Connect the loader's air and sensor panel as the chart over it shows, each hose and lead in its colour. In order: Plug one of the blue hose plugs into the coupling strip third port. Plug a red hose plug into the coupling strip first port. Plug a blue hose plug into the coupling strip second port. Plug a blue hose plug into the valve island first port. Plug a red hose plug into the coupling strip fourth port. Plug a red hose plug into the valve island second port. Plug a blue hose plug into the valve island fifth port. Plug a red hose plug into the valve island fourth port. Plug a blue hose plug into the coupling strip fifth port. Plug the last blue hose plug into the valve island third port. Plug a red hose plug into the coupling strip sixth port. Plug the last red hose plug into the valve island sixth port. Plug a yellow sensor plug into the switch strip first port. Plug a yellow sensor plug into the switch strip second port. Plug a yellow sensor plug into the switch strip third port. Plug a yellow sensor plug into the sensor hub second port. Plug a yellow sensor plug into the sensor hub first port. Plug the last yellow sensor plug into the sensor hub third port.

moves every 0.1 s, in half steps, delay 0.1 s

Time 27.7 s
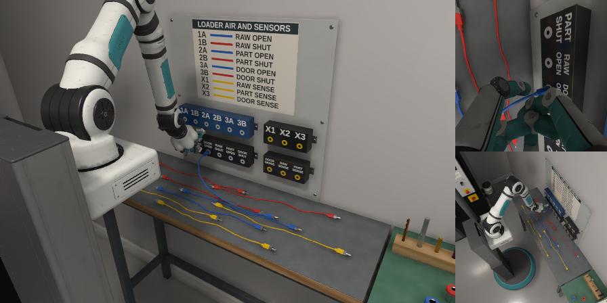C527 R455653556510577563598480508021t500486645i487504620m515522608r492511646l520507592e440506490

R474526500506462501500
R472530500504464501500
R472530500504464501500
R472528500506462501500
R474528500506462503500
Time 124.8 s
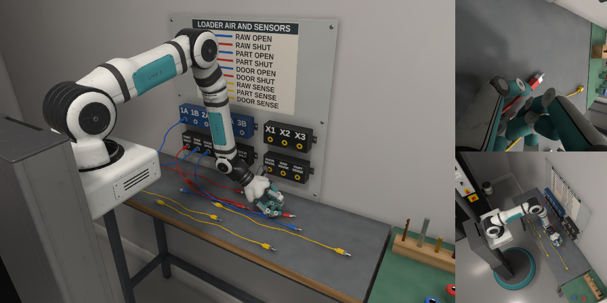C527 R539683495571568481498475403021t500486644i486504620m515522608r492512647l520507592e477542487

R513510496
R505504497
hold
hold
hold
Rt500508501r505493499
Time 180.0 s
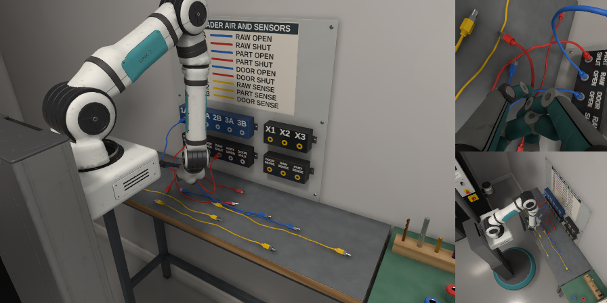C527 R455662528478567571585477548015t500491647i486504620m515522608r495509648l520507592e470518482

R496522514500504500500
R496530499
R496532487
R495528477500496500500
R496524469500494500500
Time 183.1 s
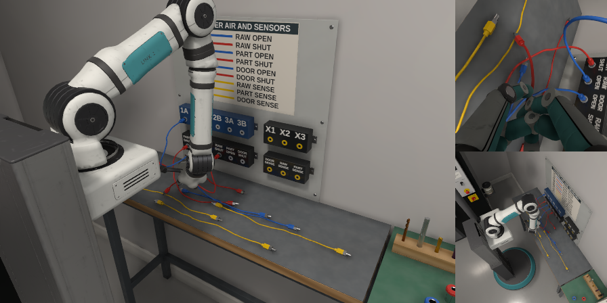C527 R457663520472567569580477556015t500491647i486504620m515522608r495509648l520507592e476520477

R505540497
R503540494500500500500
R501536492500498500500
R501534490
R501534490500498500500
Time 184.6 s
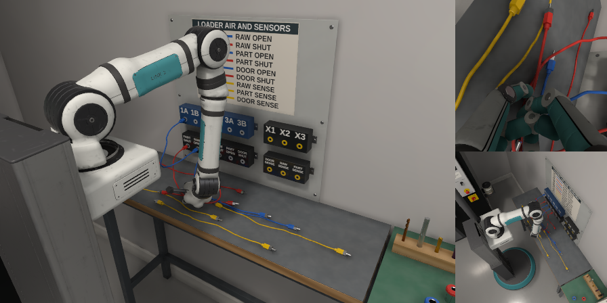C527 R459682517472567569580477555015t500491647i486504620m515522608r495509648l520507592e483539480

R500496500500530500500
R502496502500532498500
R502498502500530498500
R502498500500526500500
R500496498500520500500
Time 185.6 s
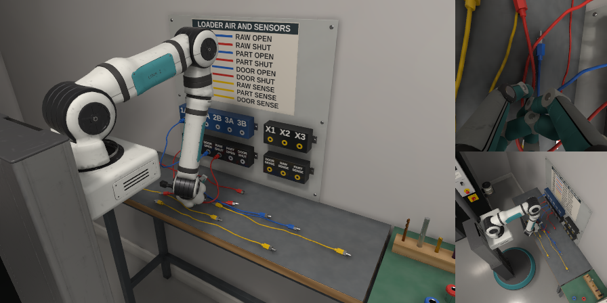C527 R460681519497567574594477524015t500491647i486504620m515522608r494509648l520507592e476540487

R498482498500496500500
R498464500500492500500
R498448502500488500500
R496438501500484500500
R497436504500484500500
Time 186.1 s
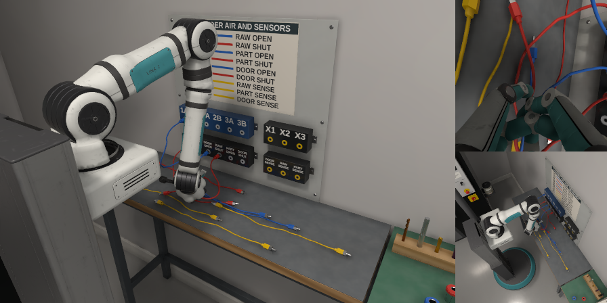C527 R459673519492567574592477531015t500491647i486504620m515522608r495509648l520507592e475528483

R499440510500484500500
R501454522500486500500
R507470533500490500500
R509482534502494500500
R506488525502494500500
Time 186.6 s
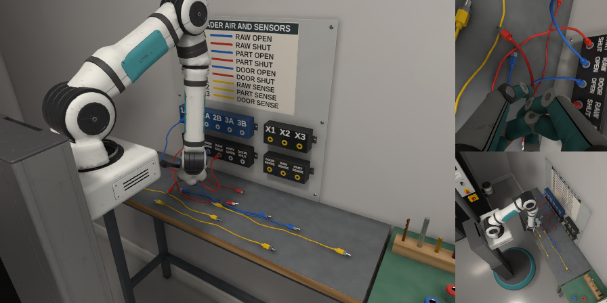C527 R460660525483567572588477542015t500491647i486504620m515522608r495509648l520507592e471516480

R504494513
hold
hold
hold
hold
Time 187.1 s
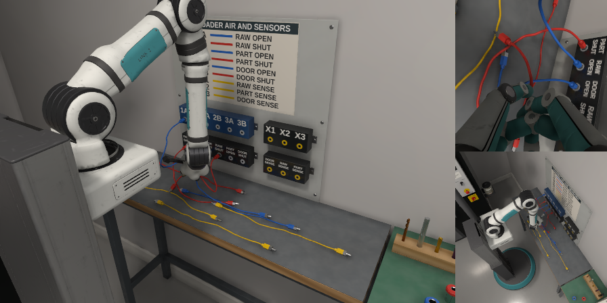C527 R460660528482567572587477544015t500491647i486504620m515522608r495509648l520507592e470516480

hold
hold
R497484493
R491470491
R478466485500498500500
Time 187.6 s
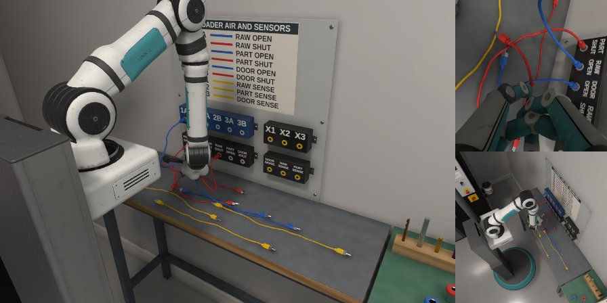C527 R460658527482567572587477544015t500491647i486504620m515522608r495509648l520507592e469513479

R467470479500494500500
R453480473500488500500
R443492473500486500500
R440502483500488500500
R440508495502488502500
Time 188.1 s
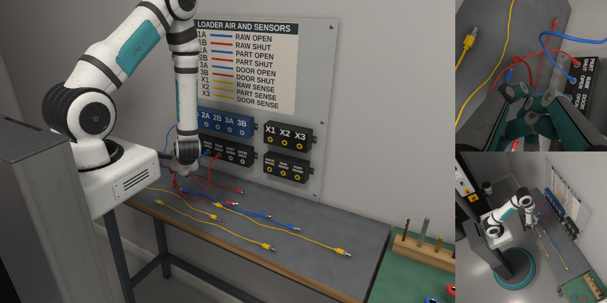C527 R448653522476567570583477551015t500491647i486504620m515522608r495509648l520507592e464509480

R441510505502490502500
R444512512500492500500
R454510511500492500500
R467506507
R484502502
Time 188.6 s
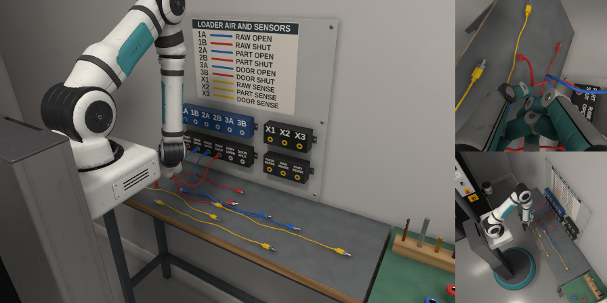C527 R432656524470567568578477558015t500491647i486504620m515522608r495509648l520507592e455512488

hold
hold
R502498498500498500500
R500498498
hold
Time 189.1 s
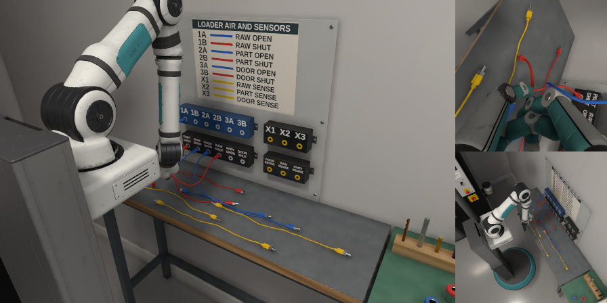C527 R432656524469567567578477558015t500491647i486504620m515522608r495509648l520507592e455513488

R501496496
R496488497500498500500
R491482495500494500500
R479484491500490500500
R465488489502488500500
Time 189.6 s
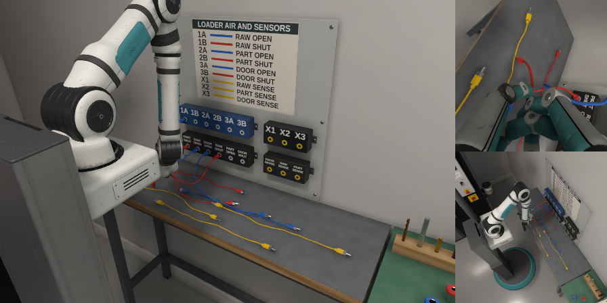C527 R430654524467567566576477561015t500491647i486504620m515522608r495509648l520507592e453510487

R457496490502488500500
R457504490500488500500
R471516490500490500500
R487528492
R501534494
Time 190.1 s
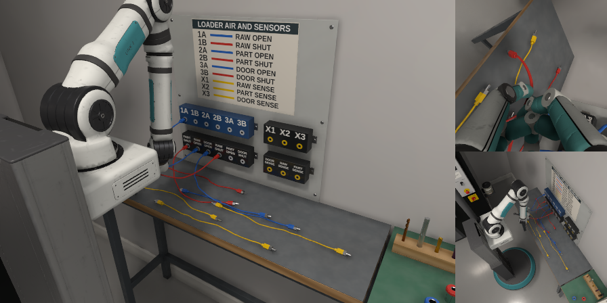C527 R420657522461567563569477568015t500491647i486504620m515522608r495509648l520507592e449514492

R509538493
R515540492
R518542490
R520540491
R522540489
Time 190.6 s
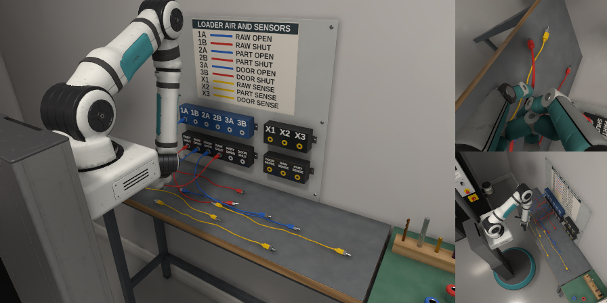C527 R423667520460567563569477568015t500491647i486504620m515522608r495509648l520507592e456526495

R524536489
R526534490
R526532488
R526532488
R522528489
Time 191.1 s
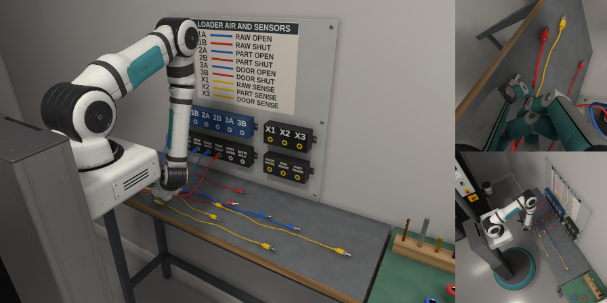C527 R430678518460567563569477568015t500491647i486504620m515522608r495509648l520507592e466537494

R517520492
R509510495
R503502496
hold
hold
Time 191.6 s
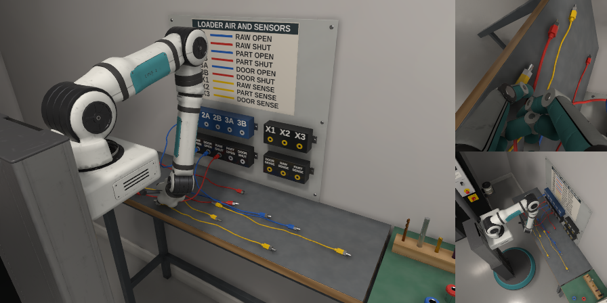C527 R433682517460567563569477568015t500491647i486504620m515522608r495509648l520507592e469540493

hold
hold
Rt500485502r495506501
hold
Rt500489501r495506501
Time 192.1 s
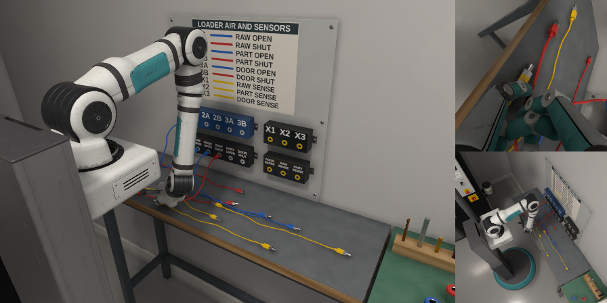C527 R433681517461567563569477568023t500483647i486504620m515522608r492512648l520507592e469540493

Rt500488501r497503499
Rt500486501r499501498
Rt500486500
Rt500495498
Rt500510495
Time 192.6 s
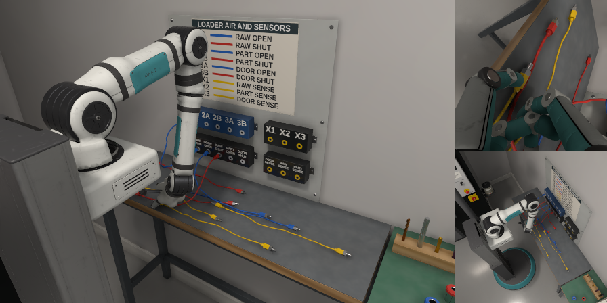C527 R433682517460567563569477568035t500469646i486504620m515522608r489515646l520507592e469540493

Rt500513498
Rt500511499
Rt500507499
hold
R500496498500498500500
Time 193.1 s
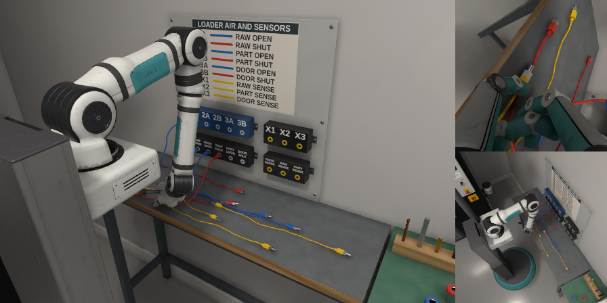C527 R433682517461567563569477568024t500485642i486504620m515522608r489515646l520507592e469540493

R498486498500496500500
R496474501500492500500t500499501
R489472508500484500500
R480476513500476500500t500498502
R473484518500468500500t500498502
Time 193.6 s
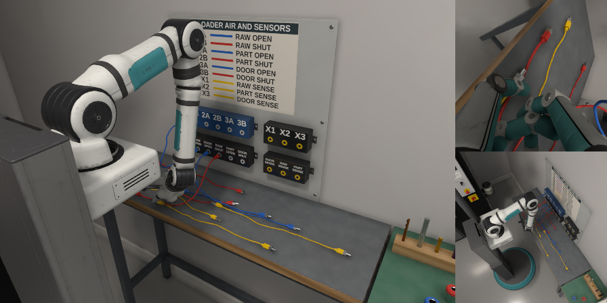C527 R430676519453567558561477576025t500484643i486504620m515522608r489515646l520507592e466533493

R466492523498464500500t500498502
R466496525498464500500t500498501
R464496525500464500500
R464500525500468500500
R462504525500476500500
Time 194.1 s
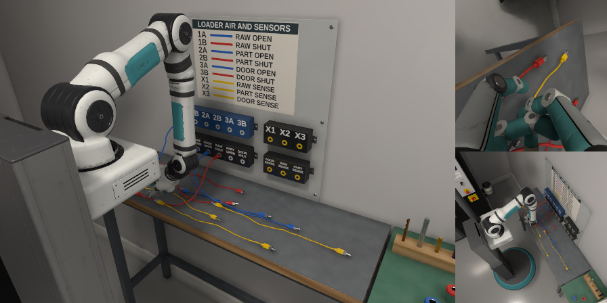C527 R418676527437568537530478593027t500481645i486504620m515522608r489515646l520507592e457531497

R467508519500488500500
R474510514
R485506506
hold
R502496498
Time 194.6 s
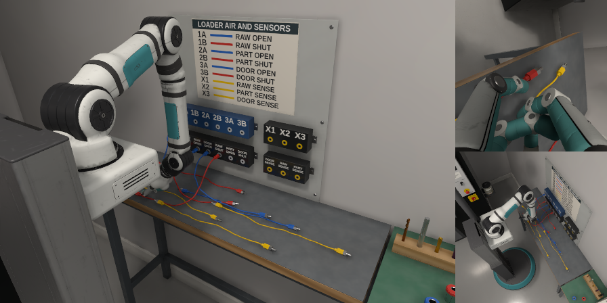C527 R413678529436568535527478594027t500481645i486504620m515522608r489515646l520507592e451533501

hold
R500498498
hold
Rt500504500r502497500
hold
Rr502497500
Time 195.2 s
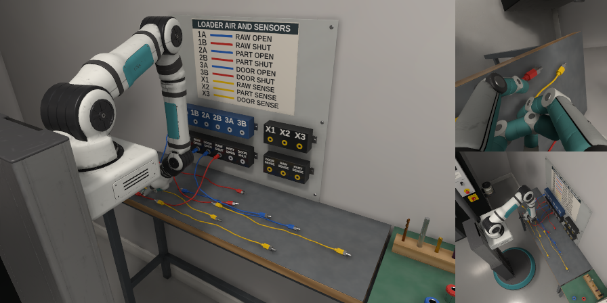C527 R413678530436568535527478594023t500484645i486504620m515522608r490513647l520507592e451533500

hold
hold
hold
Rt500501500
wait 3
R492506499502504498500
R482514499502508498500
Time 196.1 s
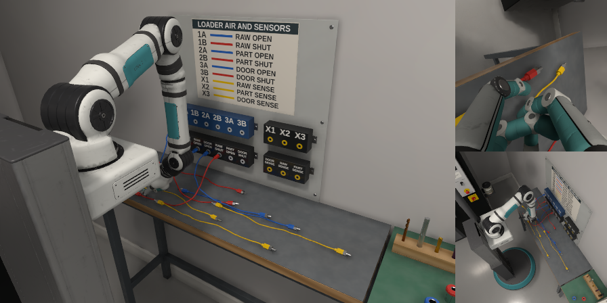C527 R413678530436568536528477593021t500486645i486504620m515522608r492512646l520507592e451534501

R472520500502512498500
R469524502502514498500
R477522503502510498500
R488518500
R494510501502502500500
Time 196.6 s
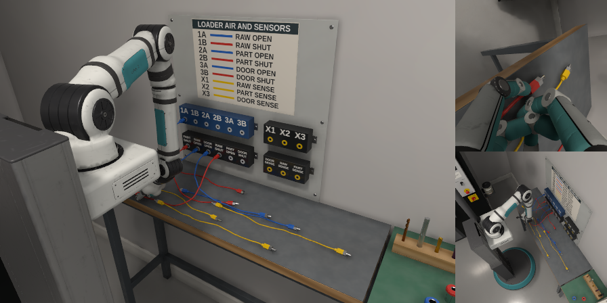C527 R407685531441568542536475590021t500486645i486504620m515522608r492512646l520507592e444540505

R494504501
hold
Rt500502497
Rt500503496r499500501
hold
Rt500501499r498500501
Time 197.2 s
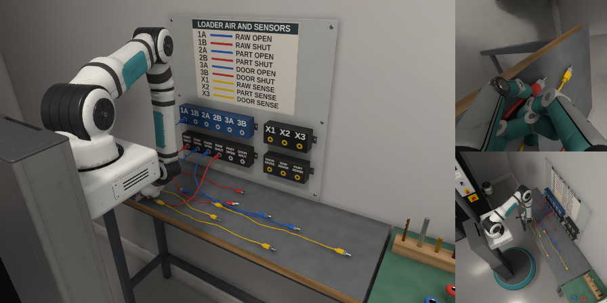C527 R406685531441568543537475590018t500489641i486504620m515522608r492511647l520507592e443541505

Rt500502498r498500501
Rt500502498r497501501
Rt500502498
R500500498r496501501
Rt500501499
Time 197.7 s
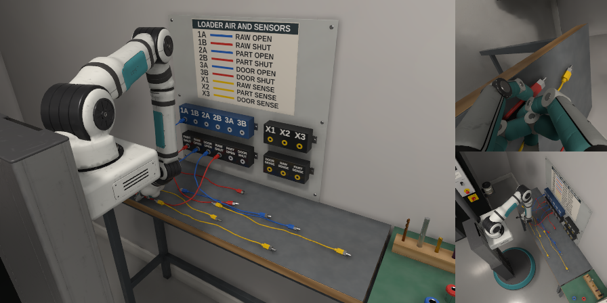C527 R406685532441568543537475590017t500491639i486504620m515522608r492511646l520507592e443541505

Rr496502501
Rr495502502
hold
Rr494502502
Rr494502503
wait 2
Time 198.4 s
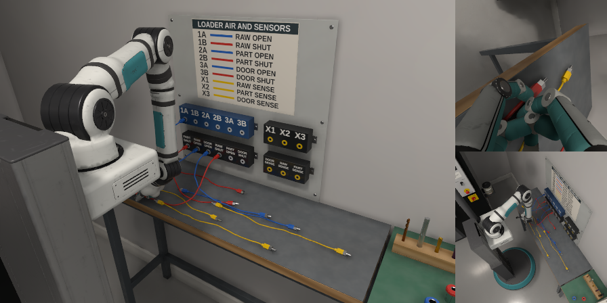C527 R406685531441568543536475590017t500491639i486504620m515522608r492511647l520507592e443541505

Rt500499500r493502503
Rt500499501
hold
hold
Rr492503502
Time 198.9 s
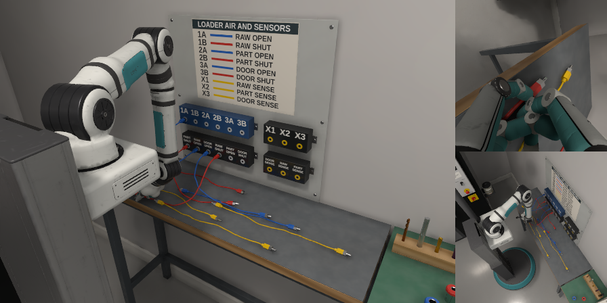C527 R406685531441568543536475590017t500490640i486504620m515522608r492511647l520507592e443541505

Rt500500501
Rt500499501
Rt500499501
Rt500499501r492503503
Rt500499501
Rt500499502r493503504
Rt500498502r493502504
Rt500498502
R500500498t500498502r493502503
R500498498
Rt500499501r493503502
R500500498r493504501
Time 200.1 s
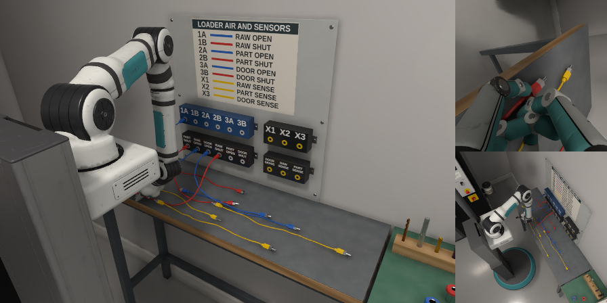C527 R406685532441568543536475590020t500486645i486504620m515522608r491511647l520507592e443540505

Rr494504500
Rr495504500
R503498496r497503501
R503492496r499501502
Rr503497501
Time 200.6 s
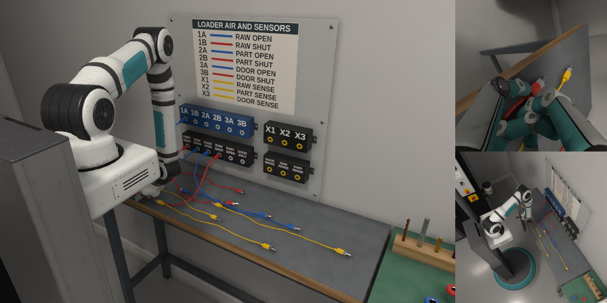C527 R406684531441568543537475590024t500486645i486504620m515522608r488515647l520507592e444540505

hold
R501496496r503497499
Rr501499499
R500498498
hold
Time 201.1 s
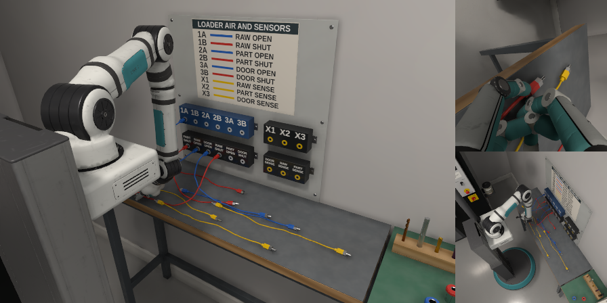C527 R406684531441568543537475590021t500486645i486504620m515522608r492511646l520507592e444539505

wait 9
R498502498
R496504499500498500500
R498504502
R500502500
hold
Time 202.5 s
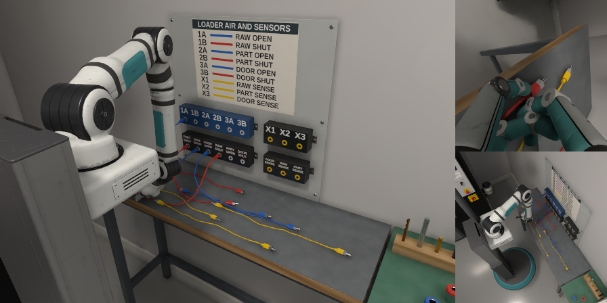C527 R406685532441568543536475590020t500486645i486504620m515522608r492511646l520507592e443541505

hold
Rt500501499r499501501
hold
Rr498501501
hold
Rt500499501
Rr497501501
R501498496
hold
Rr497500501
hold
Rr497499501
Rr497499500
R500498498
R503494496r497498500
R503492496r498499500
Rr501500500
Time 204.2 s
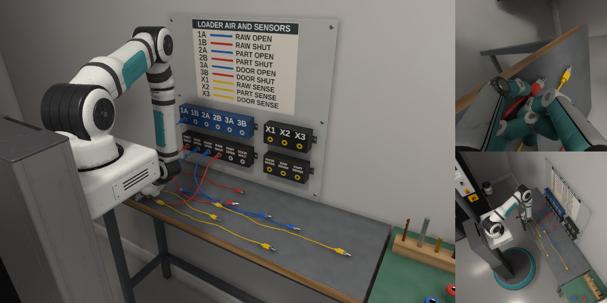C527 R406684532441568543536475590021t500486645i486504620m515522608r489510647l520507592e444540505

R501496496r502501500
Rr502501500
hold
R500498498
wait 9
R498500498502502498500
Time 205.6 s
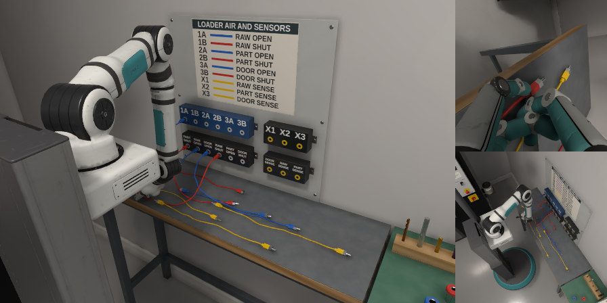C527 R406684532441568543536475590021t500486645i486504620m515522608r491511647l520507592e443539505

R498502498505504497500
R498502498
hold
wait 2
Rt500508500r505494499
hold
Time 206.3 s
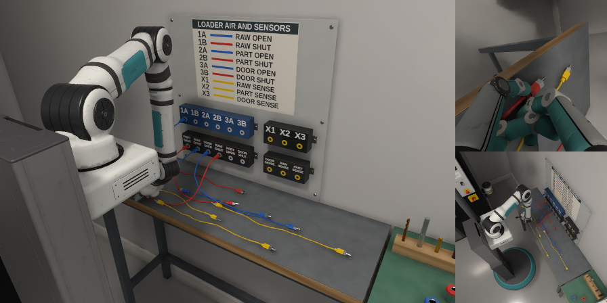C527 R406685532442568545537473589020t500486645i486504620m515522608r491511647l520507592e443540505

hold
Rt500507497r504494497
Rt500511493r506490495
Rt500513491r507487492
Rr508486491
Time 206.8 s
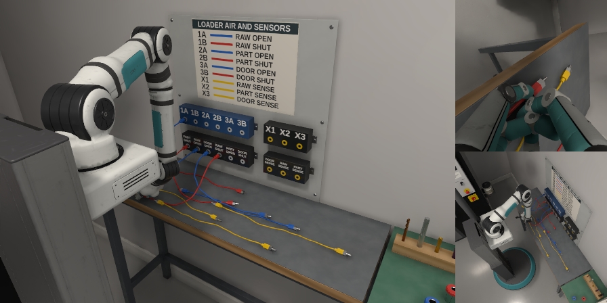C527 R405685532442568545537473589014t500493646i486504620m515522608r495509648l520507592e443540505

Rr507484490
hold
hold
Rt500486503r497504500
Rr495506501
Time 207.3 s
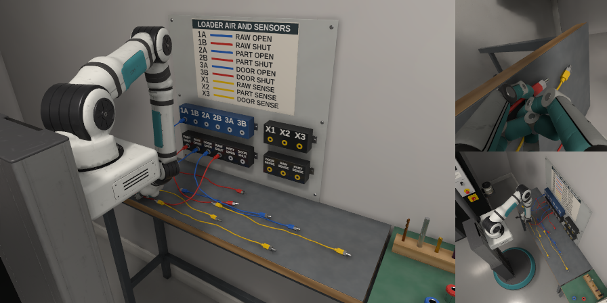C527 R405685532442568545537473589014t500492646i486504620m515522608r495508648l520507592e443540505

Rt500486503r495507501
Rt500488501r497504500
Rt500487501r501499499
Rt500490500
Rt500496500r502498500
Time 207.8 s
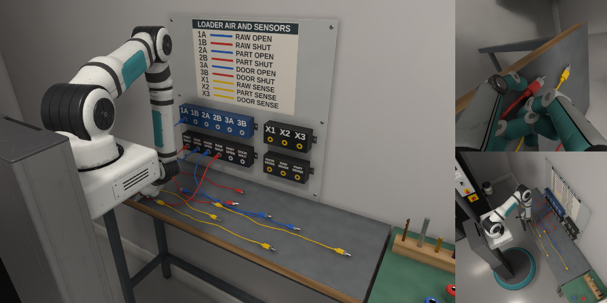C527 R406684532442568545537473589029t500475646i486504620m515522608r491513647l520507592e443540505

Rt500498500
hold
Rt500498500
Rt500497500
Rt500496500
Rt500496500
R500496498t500496500
R501490496t500496500
